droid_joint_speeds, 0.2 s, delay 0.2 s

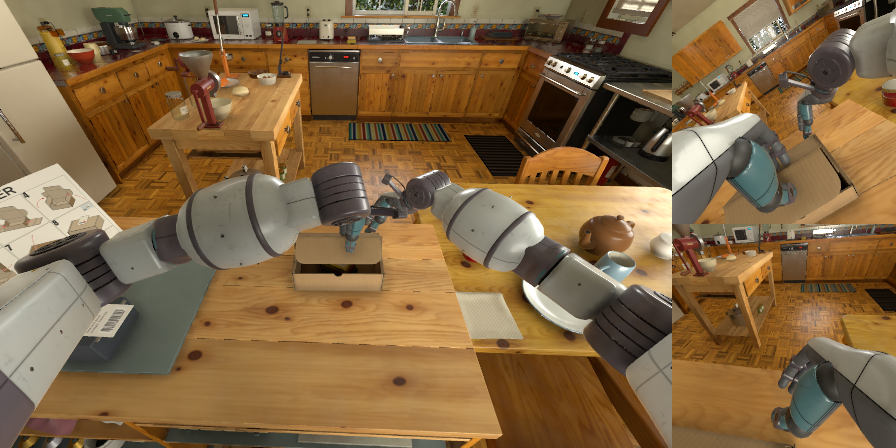R joints 75 27 -66 76 62 -54 56, 844 7 53, -19 51 -84, 98 0 -22, 33, tips 22 31 153, 30 84 155, 6 85 155. L joints 76 37 -67 121 30 -98 76, 653 53 176, 6 0 -100, -99 -13 -6, 32, tips 22 -32 153, 30 -84 155, 5 -85 154. Torso joints 524. Base. Head 9 41. Camera 165 13 647, 74 11 -66, 15 -99 0

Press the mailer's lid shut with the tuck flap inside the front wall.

[-0.01, 0.01, 0.00, 0.01, 0.01, 0.01, -0.03, 0.72, 0.000, 0.000, 0.000, 0.000, 0.000, 0.000, 0.000, 0.000, 0.000, -0.11, 0.05, -0.19, 0.13, -0.66, 0.12, 0.15, 0.73, 0.000, 0.000, 0.000, 0.000, 0.000, 0.000, 0.000, 0.000, 0.000, 0.000, 0.000, 0.000, 0.00, 0.00, 0.00]
